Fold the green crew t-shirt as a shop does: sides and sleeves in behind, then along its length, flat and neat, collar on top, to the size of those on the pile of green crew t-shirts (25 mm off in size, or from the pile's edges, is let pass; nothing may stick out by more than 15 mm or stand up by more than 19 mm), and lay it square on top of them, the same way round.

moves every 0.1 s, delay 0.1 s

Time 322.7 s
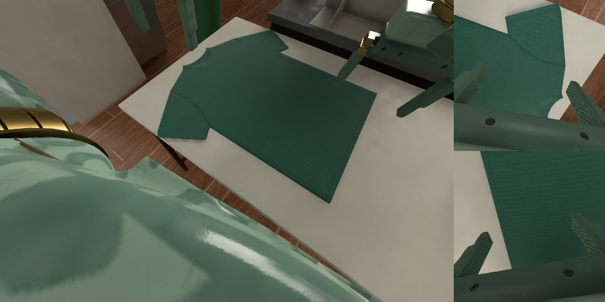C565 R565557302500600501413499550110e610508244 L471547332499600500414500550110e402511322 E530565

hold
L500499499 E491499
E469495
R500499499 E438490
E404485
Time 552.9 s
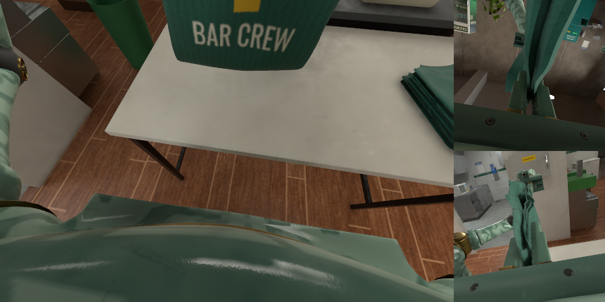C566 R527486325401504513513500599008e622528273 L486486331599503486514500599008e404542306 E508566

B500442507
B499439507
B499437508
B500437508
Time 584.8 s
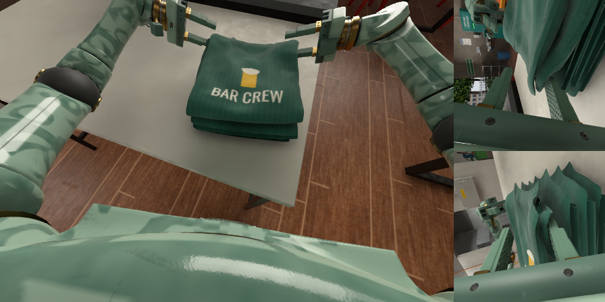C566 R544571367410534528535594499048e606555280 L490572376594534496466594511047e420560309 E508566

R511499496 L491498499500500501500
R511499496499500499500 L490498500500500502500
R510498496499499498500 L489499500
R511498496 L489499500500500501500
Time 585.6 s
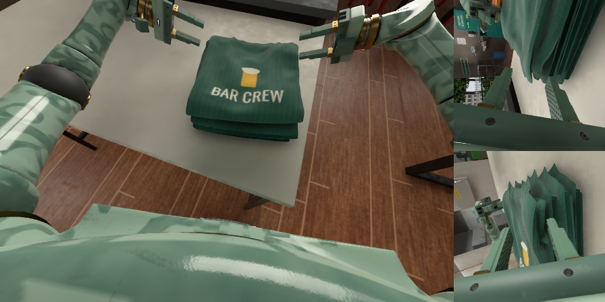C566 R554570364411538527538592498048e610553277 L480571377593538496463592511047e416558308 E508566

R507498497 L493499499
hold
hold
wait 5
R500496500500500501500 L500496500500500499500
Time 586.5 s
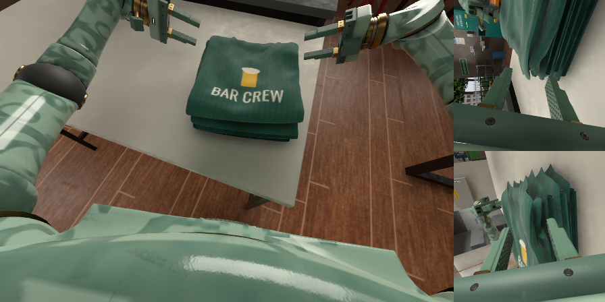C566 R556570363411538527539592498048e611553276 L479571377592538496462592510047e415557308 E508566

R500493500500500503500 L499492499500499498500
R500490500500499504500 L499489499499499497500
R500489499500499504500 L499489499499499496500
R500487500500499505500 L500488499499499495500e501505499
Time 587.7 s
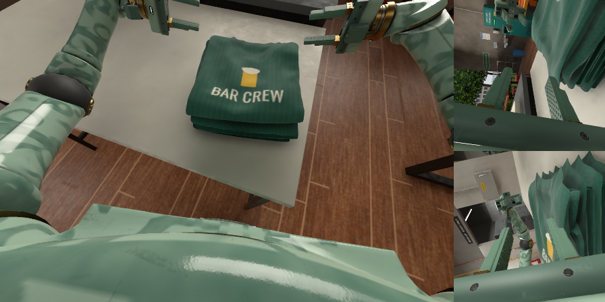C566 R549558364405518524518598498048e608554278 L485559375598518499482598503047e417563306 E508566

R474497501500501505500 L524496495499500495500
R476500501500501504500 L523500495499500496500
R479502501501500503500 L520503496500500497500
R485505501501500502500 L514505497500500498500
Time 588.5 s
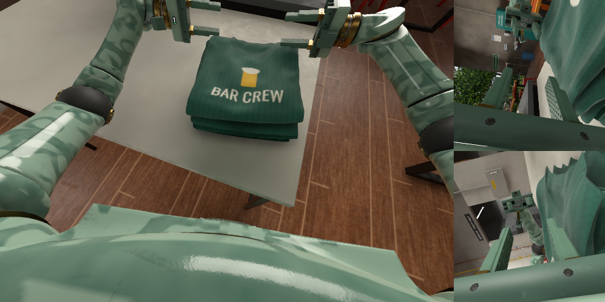C566 R537561365404510525510599498048e603560280 L496562373599511499490599502047e423569305 E508566

R500509500 L500510499
R500509499 L500509500
R500509499 L500508500
R500508499 L500508499
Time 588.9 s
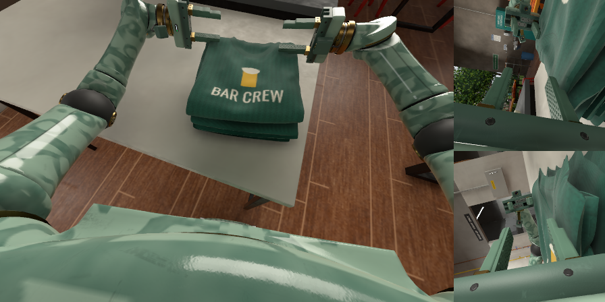C566 R537565365404510525510599498048e602562279 L496566373599510499490599502047e423570305 E508566

R500507499 L500507499
R500504499 L500504499
hold
hold
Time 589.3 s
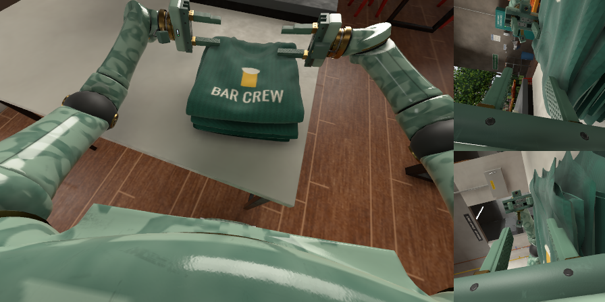C566 R537567365404510525510599498048e602563279 L496568373599511499489599502047e424571304 E508566

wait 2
L500500500
L500501500
L500502499
hold
L500501500
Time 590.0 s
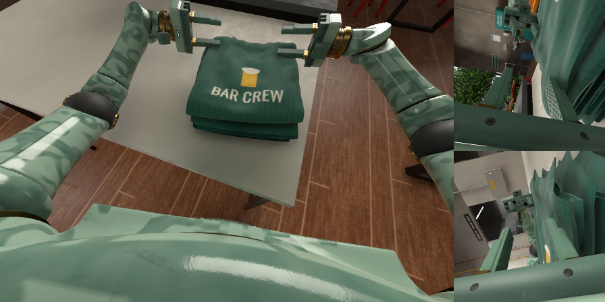C566 R537567365404510525510599498048e602563279 L496569373599511499489599502047e424571304 E508566

R500500500 L500501500
L500501499
R500500499 L500502499
hold
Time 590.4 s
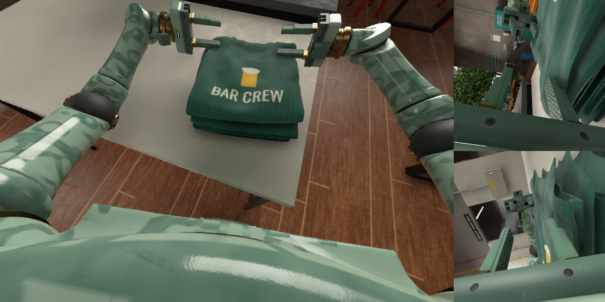C566 R537567365404510525510599498048e602563279 L496569373599510499490599502047e424571304 E508566

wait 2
L500501500
hold
R500501500
R500500500
hold
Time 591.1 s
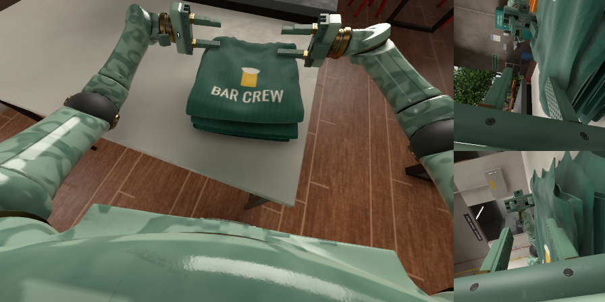C566 R537567365404510525510599498048e602563280 L496570373599510499490599502047e424571304 E508566

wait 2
R500495499 L500496499
R500490499 L500490499
R501485499 L499485499500499500500
R502483499 L499482498
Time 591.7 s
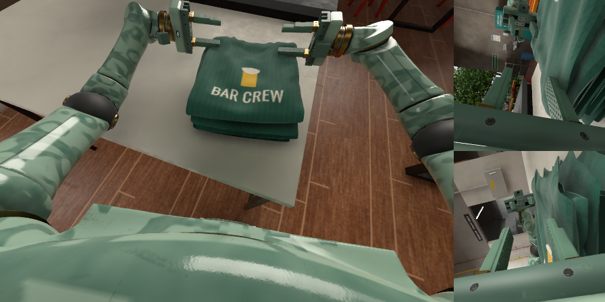C566 R537565365404511525510599498048e603561279 L496567373599511499489599502047e423571304 E508566

R502485498 L498483498
R502488497 L497486498
R505492496 L494491496
R508495494 L492494493500500500500
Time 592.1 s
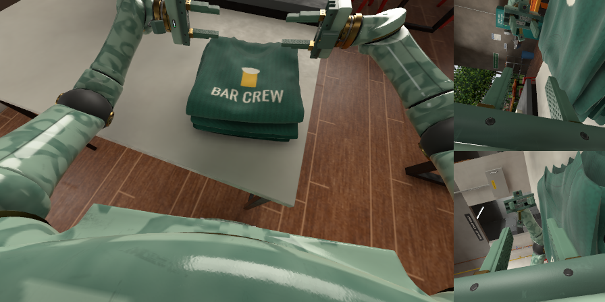C566 R538559364404511525510599498048e605559279 L495561373599511499489599501047e421570304 E508566

R510497490 L488496490
R512498487 L485497488
R514498485 L483498486
R515499485 L483499486
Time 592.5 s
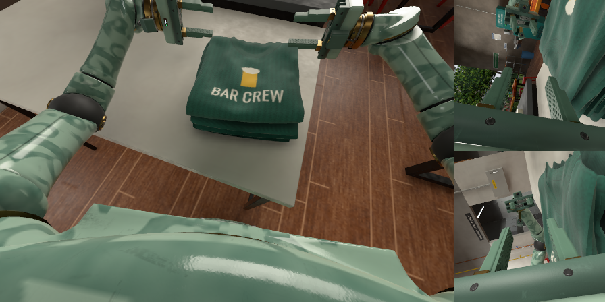C566 R543558360404511525510599498048e610560274 L490560369599511500489599501047e414572301 E508566

R514499486 L484499487
R511499489 L486499489
R506499493 L492499494
L497500498
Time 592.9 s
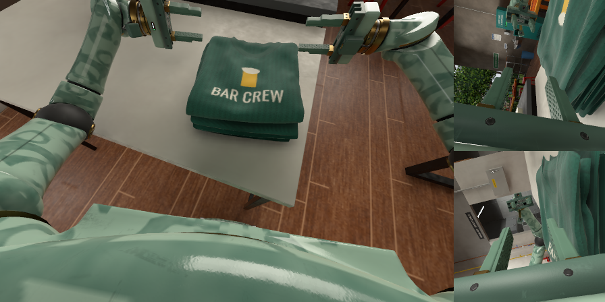C566 R549558355404510525510599498048e614560270 L483560364599511500489599501047e409574297 E508566

hold
hold
R494499496 L505499493
R488499492 L509498487
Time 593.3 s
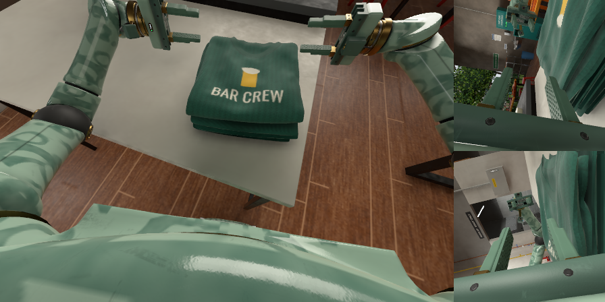C566 R547558354404510525510599498048e614561269 L485560362599511499489599501047e408574297 E508566

R483498489 L512498482
R481498487 L513498480
R480498487 L514499479
R480499487 L514499479
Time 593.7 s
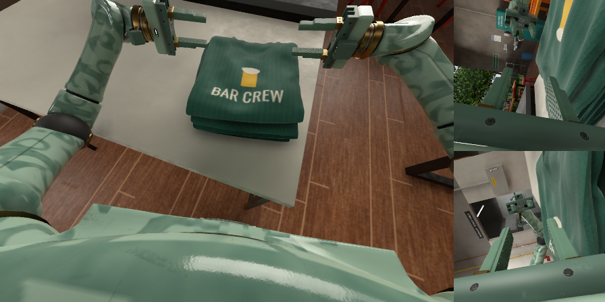C566 R539557349404510525510599498048e615562267 L490559354599511500489599501047e407578293 E508566

R483499488 L513499481
R486499490 L510499484
R491500492 L506500489
R495502494 L502502493500501500500
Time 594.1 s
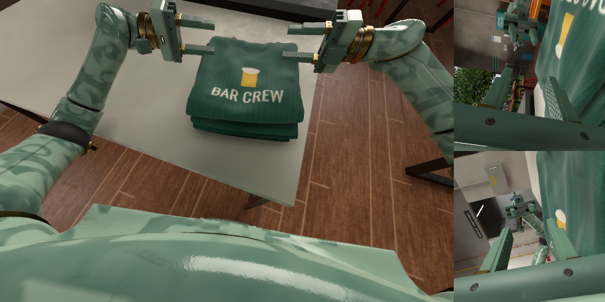C566 R534557346404510525510599498048e616564266 L494559349599511500489599501047e406580291 E508566

R498507496 L500507496
R499511497 L500511497
R500513498 L500514498
R500514498 L500515498
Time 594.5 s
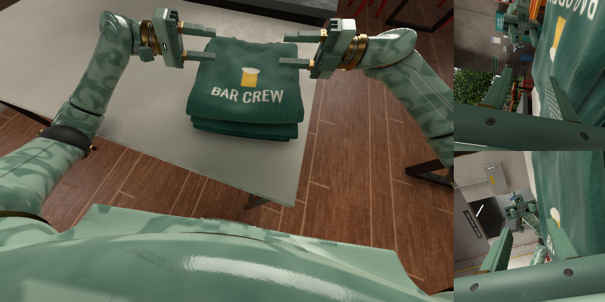C566 R534562345404510525510599498048e616566264 L494563347599511499489599501047e406582289 E508566

R500513499 L500514499
R500510499 L500511499
R500506499
hold
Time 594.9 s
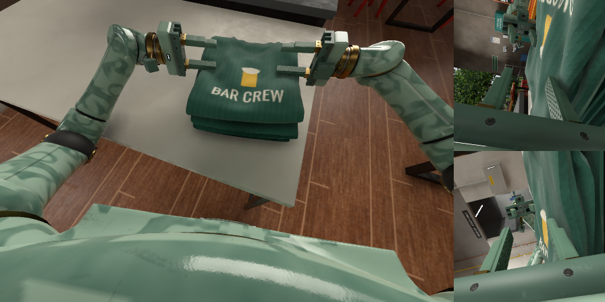C566 R534566344404510525510599498048e615568264 L494568347599511499490599501047e406584287 E508566

L500500500
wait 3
R500500499
L499501499
hold
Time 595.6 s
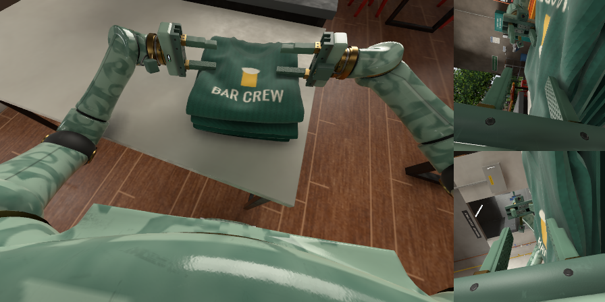C566 R534566344404510525510599498048e615568264 L494568347599511499489599501047e406584287 E508566

R500500500 L500501500
L500501500
L500501499
R500500499 L500501499
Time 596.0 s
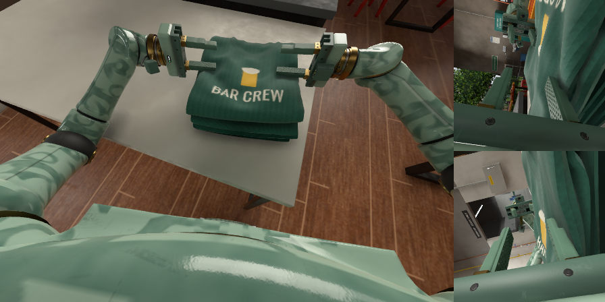C566 R534567345404510525510599498048e615568264 L494569347599511499489599501047e406584287 E508566

hold
R500501500
hold
L500501500
hold
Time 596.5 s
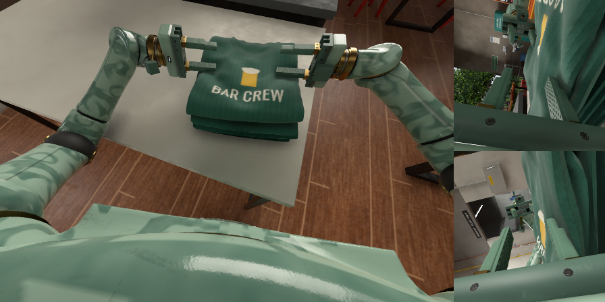C566 R534567345404510525510599498048e615568264 L494569347599511499489599501047e406584287 E508566

hold
L500500499
hold
R500500499
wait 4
Le490492502
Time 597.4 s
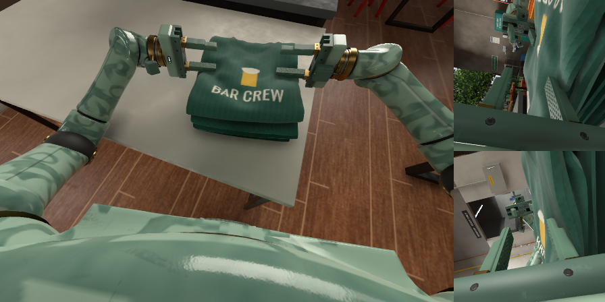C566 R534567344404510525510599498048e615568264 L494569347599511499489599501047e406584287 E508566

Le482482505
Le479477506
Le481476506
Le483476506
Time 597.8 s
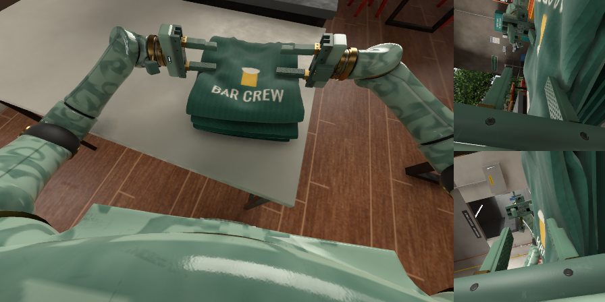C566 R534567344404510525510599498048e615568264 L494569347599511499489599501047e399576289 E508566

L500500499e486475506
Le490480505
L500500500
hold
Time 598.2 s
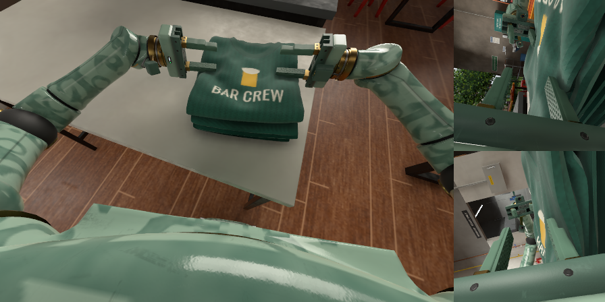C566 R534567345404510525510599498048e615568264 L494569347599511499489599501047e394568291 E508566

hold
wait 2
R500499500 L500499499
R500495500 L500495499
R500491499 L500490499
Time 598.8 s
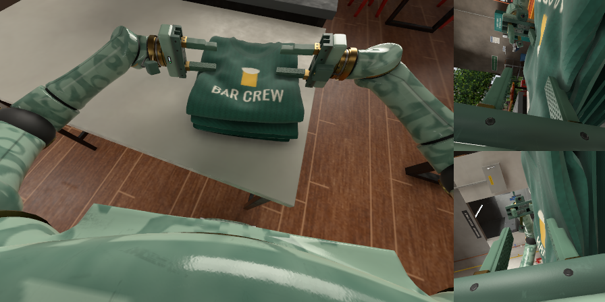C566 R534566345404510525510599498048e615568264 L494569347599511499489599501047e394568291 E508566

R500487499 L500486499e501501501
R499486499 L500484498500500499500e502503500
R499487498 L500485498e502502500
R500487497 L500485497
